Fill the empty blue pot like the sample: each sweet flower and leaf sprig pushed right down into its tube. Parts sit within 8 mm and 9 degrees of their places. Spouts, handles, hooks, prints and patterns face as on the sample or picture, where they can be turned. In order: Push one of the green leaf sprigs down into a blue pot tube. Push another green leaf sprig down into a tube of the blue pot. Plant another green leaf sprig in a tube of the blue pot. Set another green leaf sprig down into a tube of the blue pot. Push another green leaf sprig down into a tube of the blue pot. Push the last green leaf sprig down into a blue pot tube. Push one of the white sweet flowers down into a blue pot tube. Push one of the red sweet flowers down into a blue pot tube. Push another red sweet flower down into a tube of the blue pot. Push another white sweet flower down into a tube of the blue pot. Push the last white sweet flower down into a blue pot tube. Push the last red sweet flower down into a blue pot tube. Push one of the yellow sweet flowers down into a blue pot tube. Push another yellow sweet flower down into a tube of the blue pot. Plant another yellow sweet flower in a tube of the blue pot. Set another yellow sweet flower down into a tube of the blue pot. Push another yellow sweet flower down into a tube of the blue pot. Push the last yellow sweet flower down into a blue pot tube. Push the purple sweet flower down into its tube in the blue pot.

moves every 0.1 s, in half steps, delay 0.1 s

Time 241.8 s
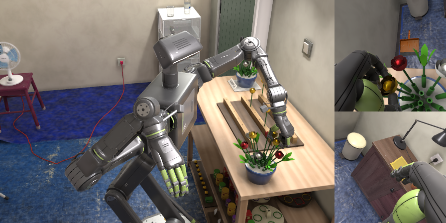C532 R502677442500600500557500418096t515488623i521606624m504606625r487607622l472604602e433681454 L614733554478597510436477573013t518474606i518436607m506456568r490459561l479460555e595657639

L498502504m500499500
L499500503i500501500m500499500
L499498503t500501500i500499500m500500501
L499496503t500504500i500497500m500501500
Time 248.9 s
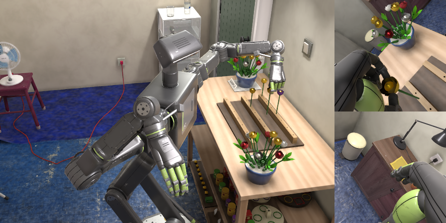C532 R502677443500600500557500418096t515488623i521606624m504606625r487607622l472604602e432680454 L626712636500600503514498599015t518476607i518434608m506456568r490459561l478460555e566679683

L481446408506500501500m500500502l501500501e527466476
L480452407506500501500m500500502r500500502l501500501e533468470
L480456407504500500500t501498500m500500501r500500501
L479460405503500501500i500501499m500500499r500500499l500500499
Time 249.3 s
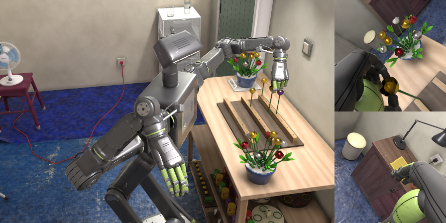C532 R502677443500600500557500418096t515488623i521606624m504606625r487607622l472604602e432680454 L622700616499600508514493599016t517476606i518434608m506457571r490460563l479461557e572672678

L479462405503500501500t500497499i500502499m500500498r500500498
L480466402504500500500t500498499m500500498
L480470402504500500500t499499500i500502500e536458445
L478472403504500500500e533456440
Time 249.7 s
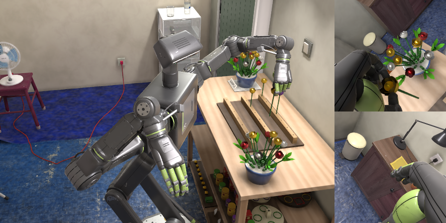C532 R502677443500600500557500418096t515488623i521606624m504606625r487607622l472604602e432680454 L618692595499599511514489598014t518474606i517434607m506456570r490459562l479461556e580665668

L477474402503500501500t500501500m500500501r500500501l500500501e531458436
L476478400503500501500m500500502e531462429
L477482402504500500500r500500502e528464424
L477488402506500501500i500501500m500500502l501500501e525466419
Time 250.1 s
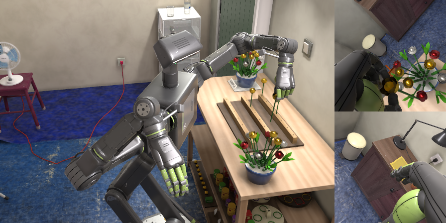C532 R502677443500600500557500418096t515488623i521606624m504606625r487607622l472604602e432680454 L613687573499599515514485598015t517475607i517434608m506457570r490459562l478461557e588655654

L477494402e521470416
L476502400503500501500r500500501e517476414
L477520409504500500500m500500501l500500501e515486418
L478542422504500500500
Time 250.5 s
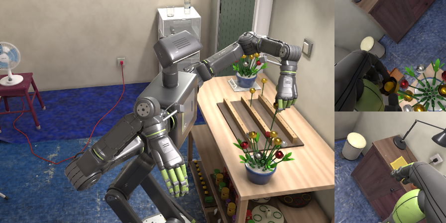C532 R502677442500600500557500418096t515488623i521606624m504606625r487607622l472604602e432680454 L607686551498598519515481597015t518475606i517434608m506457572r490459564l479461558e592648635

L483566449504500500500
L491588489
L495596519502500499500e512532516
L497596530e511532521
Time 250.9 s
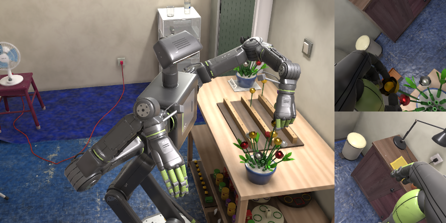C532 R502677442500600500557500418096t515488623i521606624m504606625r487607622l472604602e433680454 L604700539498597523515477596015t518475606i517434608m506457573r490459564l479461558e596652625

L497582525500500500500t499500500e509530518
L497562518
L497536511
L498514504r500500501
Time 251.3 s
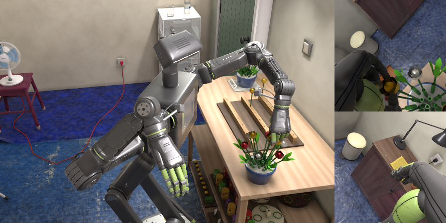C532 R502677443500600500557500418096t515488623i521606624m504606625r487607622l472604602e432680454 L604719544498597524515477596015t517476607i517434608m506457573r490459564l479461558e598659630

hold
hold
hold
hold
hold
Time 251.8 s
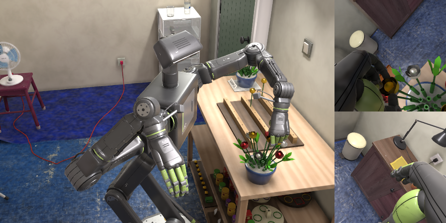C532 R502677443500600500557500418096t515488623i521606624m504606625r487607622l472604602e432680454 L604720544498597524515477596015t517476607i517434608m506457573r490459565l479461558e598659630

L499498506
hold
L499498506
hold
hold
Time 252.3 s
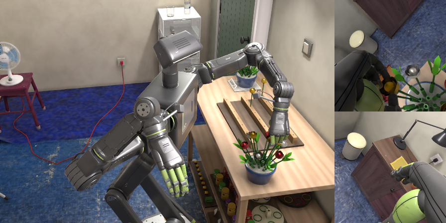C532 R502677442500600500557500418096t515488623i521606624m504606625r487607622l472604602e432680454 L603720545498597524515477596015t517476607i517434608m506457573r490459565l479461558e598659630

L497500502498500501500
L497504502
L498508504498500501500
L499510506
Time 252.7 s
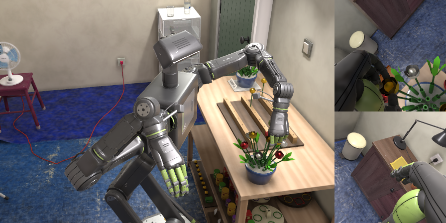C532 R502677442500600500557500418096t515488623i521606624m504606625r487607622l472604602e432680454 L603721544498597523515478596015t517476607i517434608m506457573r490459565l479461558e598660630

L500512507
L499510506
L499506503
L499502503
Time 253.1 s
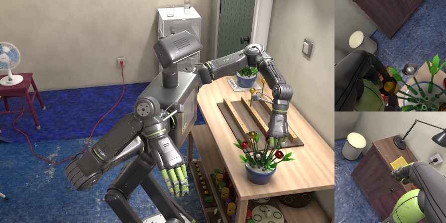C532 R502677442500600500557500418096t515488623i521606624m504606625r487607622l472604602e432680454 L603723545497597523515478596015t517476607i517434608m506457573r490459565l479461558e599661631

hold
hold
L499504506t501498499i501502499r500500499
L500510507t501497499m500500498r500500498l500500498
L500518507i500503499m500500497r500500497
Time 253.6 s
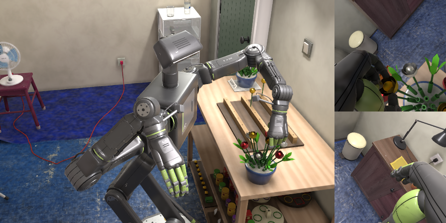C532 R502677442500600500557500418096t515488623i521606624m504606625r487607622l472604602e432680454 L603725546497597523515478596014t517474606i518435608m506457572r490459564l479461558e599662632

L498524508m500500497r500500497l500499498
L499526510t500498500r500499498l501499498
L499526510e500506504
L497528511t499499500r500500499e501506502
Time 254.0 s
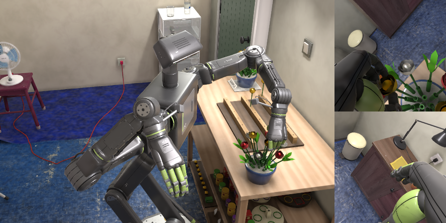C532 R502677442500600500557500418096t515488623i521606624m504606625r487607622l472604602e432680454 L603729546497597523515478596012t518473606i518436607m506456568r490459562l479460556e599664632

L497526511
L500518507
hold
hold
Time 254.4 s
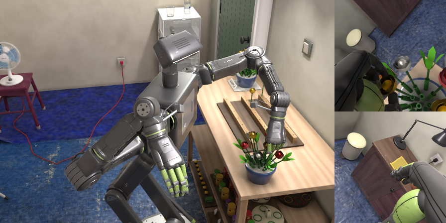C532 R502677443500600500557500418096t515488623i521606624m504606625r487607622l472604602e432680454 L603733548497597523515478596012t518473606i518436607m506456568r490459561l479460555e599665633

hold
L499498503m500500499
Li500501500m500499500
L499496503t500501500i500499500m500500501
Lt500504500i500497500m500500501
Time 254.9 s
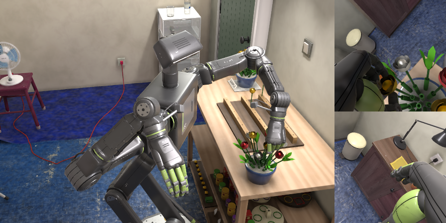C532 R502677442500600500557500418096t515488623i521606624m504606625r487607622l472604602e432680454 L603733548497597523515478596012t518473607i518436608m506456568r490459561l479460555e599665633

L498494501t500506501i500495499
L500488500t498511501i499488500m500500503r500500502l500500502
L500470496t498507500m500501504r500501503l500501503
L504452500t499503499i499494500m500500505r500501504
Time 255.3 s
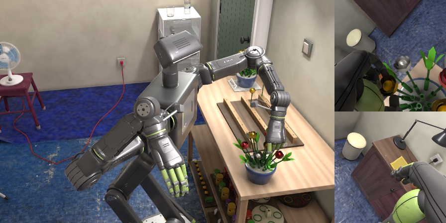C532 R502677442500600500557500418096t515488623i521606624m504606625r487607622l472604602e432680454 L603732547497597523515478596023t517480607i517429607m506456569r490459561l479460555e599665633

L523450530499494498500m500500503l500501502
L542458568498488497500l500500502e480488559
L548474590498482497500e473494578
L548484597497476495500r500500501e468502581
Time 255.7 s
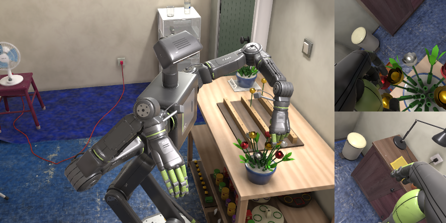C532 R502677442500600500557500418096t515488623i521606624m504606625r487607622l472604602e432680454 L608722553498598522510478597028t516483607i516423607m506456574r491460565l479461559e597662639

L547492598499470494500e463508581
L544494598499468494500e459512579
L542496599497468492500e456518577
L540498600497468492500e453520572
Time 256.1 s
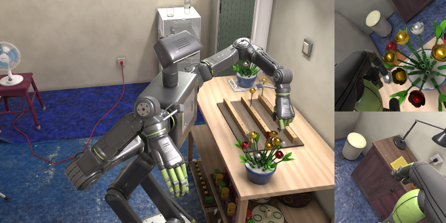C532 R502677443500600500557500418096t515488623i521606624m504606625r487607622l472604602e432680454 L620720577497598519485481597028t516483607i516423607m506456574r491460566l479461560e586665662

L539500601499468494500
L537500602499468494500
L535502603497468495500
L535502603497468495500
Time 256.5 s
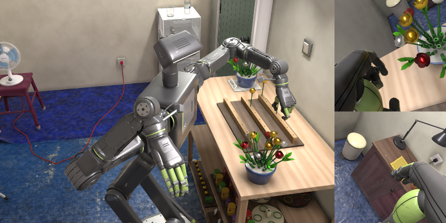C532 R502677443500600500557500418096t515488623i521606624m504606625r487607622l472604602e432680454 L627720596498599516464484592028t516483607i516423607m506456574r491460566l479461560e578669673

L534502604499466494500
L530504602499466494500
L527504601497468495500
L526506604497468495500
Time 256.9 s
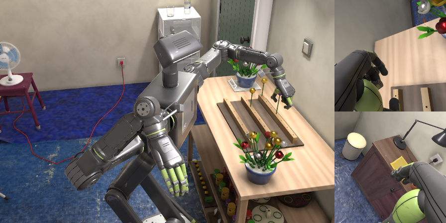C532 R502677443500600500557500418096t515488623i521606624m504606625r487607622l472604602e432680454 L635721619498599513441489580028t516483607i516423607m506456574r491460566l479461560e566677683

L525506605498468497500
L522506604498468497500
L519508603498468497500
L517508604500468496500
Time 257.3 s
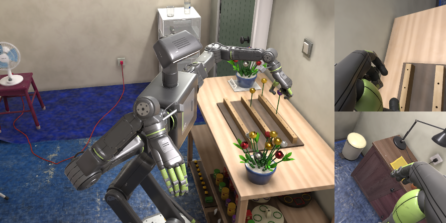C532 R502677443500600500557500418096t515488623i521606624m504606625r487607622l472604602e432680454 L640723642498600509423493563028t516483607i516423607m506456574r491460566l479461560e557683688

L515508604498468497500
Re499500498 L515508604498468497500e475522509
L513510605498466497500
L510510604498466497500
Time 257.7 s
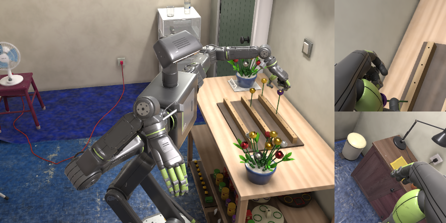C532 R502677443500600500557500418096t515488623i521606624m504606625r487607622l472604602e432680454 L644725665499600507410496543028t516483607i516423607m506456574r491460566l479461560e551687690

L507510603498468497500
L506512605496468498500
L504514606497466499500
L501516605499466498500
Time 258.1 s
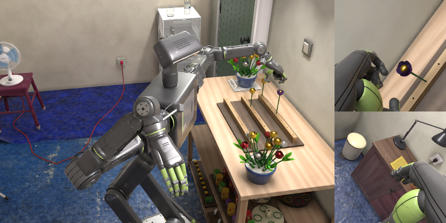C532 R502677443500600500557500418096t515488623i521606624m504606625r487607622l472604602e432680454 L645727689500600503402499519028t516483607i516423607m506456574r491460566l479461560e548689691

L499516602499468498500
L496520601497470499500
L497524598497474499500
L495530590500480500500
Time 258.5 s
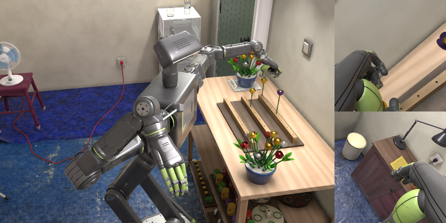C532 R502677443500600500557500418096t515488623i521606624m504606625r487607622l472604602e432680454 L645732712500600500400500494028t516483607i516423607m506456574r491460566l479461560e549688691

L496532566502488499500
L496528540
L499516517
hold
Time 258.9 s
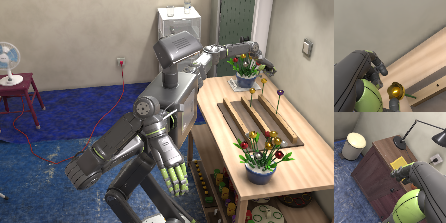C532 R502677443500600500557500418096t515488623i521606624m504606625r487607622l472604602e432680454 L644739727500600499401500484028t516483607i516423607m506456574r491460566l479461560e555686689

hold
hold
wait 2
L501498494
hold
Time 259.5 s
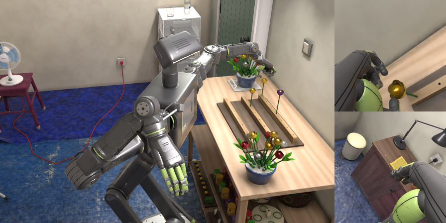C532 R502677443500600500557500418096t515488623i521606624m504606625r487607622l472604602e432680454 L644740728500600500401500484028t516483607i516423607m506456574r491460566l479461560e556685689

L500496496
hold
hold
L503512501
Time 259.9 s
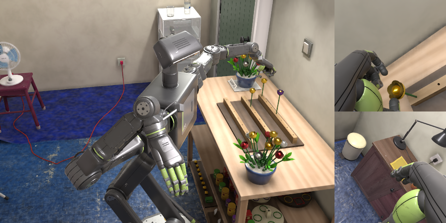C532 R502677443500600500557500418096t515488623i521606624m504606625r487607622l472604602e432680454 L644740727500600500401500484028t516483607i516423607m506456574r491460566l479461560e555686689

L504526502
L501532502
L500528500
L500516500
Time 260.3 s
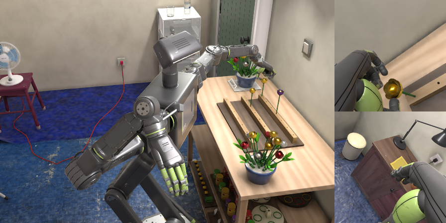C532 R502677443500600500557500418096t515488623i521606624m504606625r487607622l472604602e432680454 L645745728500600500401500484028t516483607i516423607m506456574r491460566l479461560e557686688

hold
hold
Lt500495500i500505500m500500501
hold
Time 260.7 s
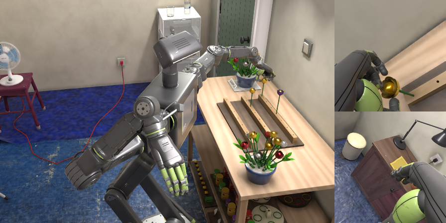C532 R502677443500600500557500418096t515488623i521606624m504606625r487607622l472604602e432680454 L645747728500600500401500484027t516482607i516424607m506456574r491460566l479461560e558686688

Li500505500
Lt501497500i501505500
hold
hold
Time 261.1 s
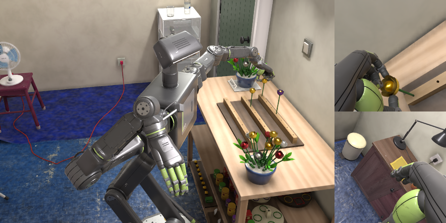C532 R502677443500600500557500418096t515488623i521606624m504606625r487607622l472604602e432680454 L645747728500600500401500484019t517477607i517431607m506456574r491460566l479461560e558686688

Lt500501500
Lt499499499i500502499m500500498r499499498l500500499
Lm500500497r500500497l500500497
Lt500497499i500503499m500500497r500500497
Lm500500497r500500497l501500497
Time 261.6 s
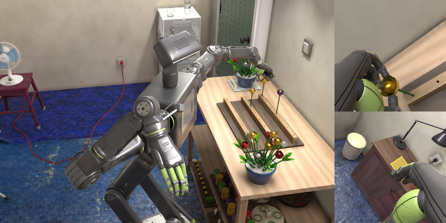C532 R502677443500600500557500418096t515488623i521606624m504606625r487607622l472604602e432680454 L645747728500600500401500484018t516477606i517432607m506456572r490460564l478461558e558686688

L501496497m500500497r500500497
Lt500498500i500503500m500500497l500499498
L501490497m500500497r500499498l500499498
L501482497i500504499
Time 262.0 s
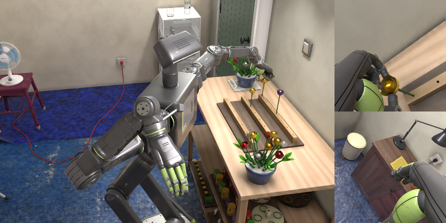C532 R502677443500600500557500418096t515488623i521606624m504606625r487607622l472604602e432680454 L645747728500600500401500484016t517475606i517433607m506456568r490460561l479460555e558685688

L501464497t501498499i501504499
L500444496t500498499r499499499
L500418496i500503499r499499500
L501398497t499500500i500502500m500500501r500500501l500500501
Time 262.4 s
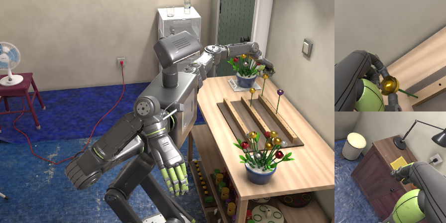C532 R502677443500600500557500418096t515488623i521606624m504606625r487607622l472604602e432680454 L645737728500600500401500484014t517474606i518434607m506456567r490459559l479459554e556685688

L500392496m500500502r500500502l500501502
L500392496t500501500i500501500m500500503r500500502
L500392496502500499500m500500503r500500502l501501502
L503392493r500500502
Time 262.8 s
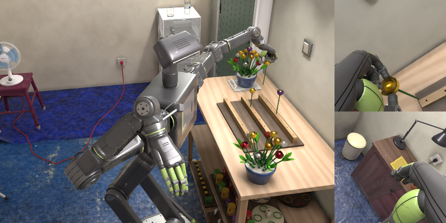C532 R502677443500600500557500418096t515488623i521606624m504606625r487607622l472604602e432680454 L644714728501600500401501484015t517475606i517434608m506456569r490459561l478460556e557682688

L506394487502498499500m500500502l501500502
L515400474r500500502e527448476
L533420451502500499500l500500501
L549444427503500498500m500500501
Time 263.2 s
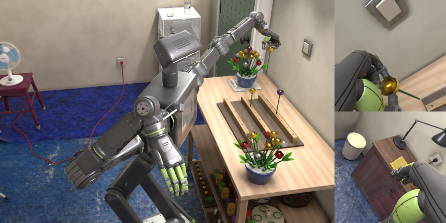C532 R502677443500600500557500418096t515488623i521606624m504606625r487607622l472604602e432680454 L646691724502600501401502483015t517476606i517434608m506456572r490459564l479461558e563674684

L555464414503500498500
L555470407
L552476405501500497500m500500501
L546478403
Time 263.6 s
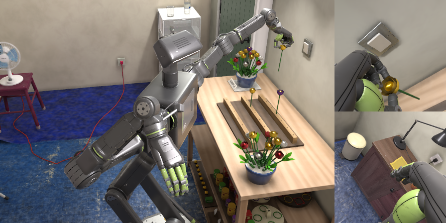C532 R502677443500600500557500418096t515488623i521606624m504606625r487607622l472604602e432680454 L658684706503600502401504483015t517476606i517434608m506456572r490459564l479461558e568669680

L542480401501500497500
L539482399502500496500l500500501
L533486397r500501501
L528486396501500497500e516484481
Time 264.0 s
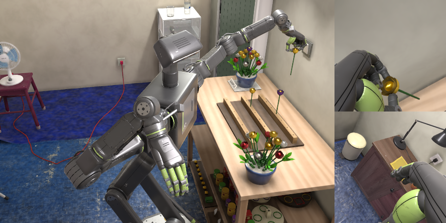C532 R502677443500600500557500418096t515488623i521606624m504606625r487607622l472604602e432680454 L667680684506600504402506483015t517476606i517434608m506457573r490459564l479461559e573668676

L523486396501498497500
L519486394
L515490392501500497500
L509492393
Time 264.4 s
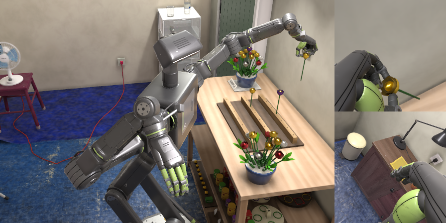C532 R502677443500600500557500418096t515488623i521606624m504606625r487607622l472604602e432680454 L673678658507600505402508482015t517476606i517434608m506457573r490460565l478461559e579664670

L504492392501500497500
L498492393501500497500e519478470
L492492392501500497500
L486492393501500497500
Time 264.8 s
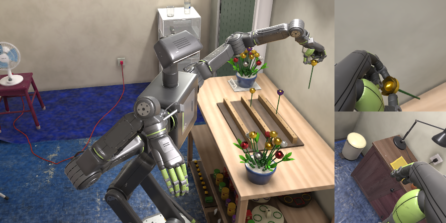C532 R502677443500600500557500418096t515488623i521606624m504606625r487607622l472604602e432680454 L673677637509599506402510482015t517476606i517434608m506457573r490460565l478461559e582661665

L482494394501500497500
L478494396501500497500
L472494397e518478461
L466496399502500499500e514474458
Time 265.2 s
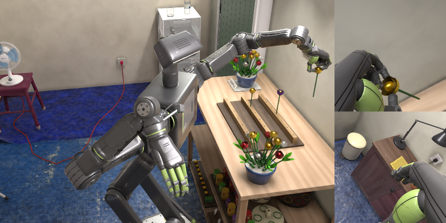C532 R502677443500600500557500418096t515488623i521606624m504606625r487607622l472604602e432680454 L669676613511599507402512482015t517476606i517434608m506457573r490460565l478461559e586658657

L458496401501500497500
L455498403501500497500
L449500407
L443500408502500499500e510478452
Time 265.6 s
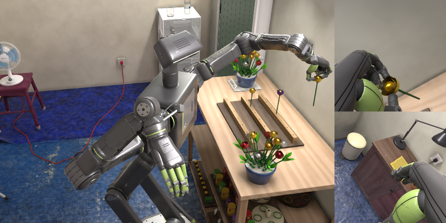C532 R502677443500600500557500418096t515488623i521606624m504606625r487607622l472604602e432680454 L658676589513599508403514482015t517476606i517434608m506457573r490460565l478461559e591652645

L438500414e506474452
L431500418501500497500e506478452
L427502423e506480452
L423504428501500497500e503480449
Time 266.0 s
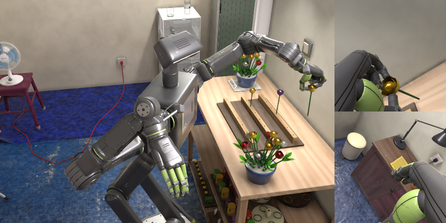C532 R502677442500600500557500418096t515488623i521606624m504606625r487607622l472604602e432680454 L646676572515598509403516482015t517476606i517434608m506457573r490460565l478461559e592648637

L417506434e499476449
L413506439e485460448
L408508446502500499500e468440449
L405512453e460434450
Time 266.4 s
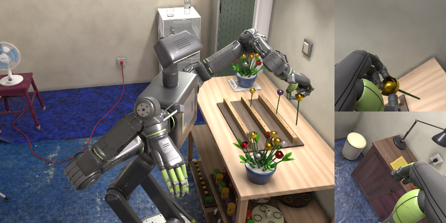C532 R502677442500600500557500418096t515488623i521606624m504606625r487607622l472604602e432680454 L628678557516598510403518482015t517476606i517434608m506457573r490460565l478461559e591642626

L400512460502498499500e456438452
L400516468e458450451
L399522478499500498500e456456455
L400530487499500498500e455460457
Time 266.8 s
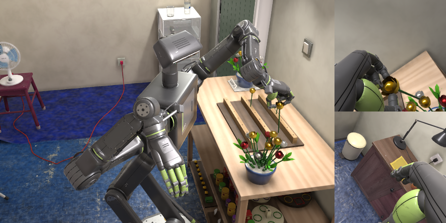C532 R502677442500600500557500418096t515488623i521606624m504606625r487607622l472604602e432680454 L603683548519598511404521481015t517476606i517434608m506457573r490460565l478461559e579626613

L406544497502500499500e465474456
L420558504
L455578511500500500500
L492596514
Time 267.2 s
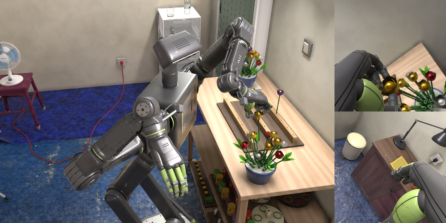C532 R501677442500600500557500418096t515488623i521606624m504606625r487607622l472604602e432680454 L587696548520597512404522481015t517476606i517434608m506457573r490460565l478461559e575624605

L515602517501500502500
L521598515e541550468
L516576511500500500500
L511554510
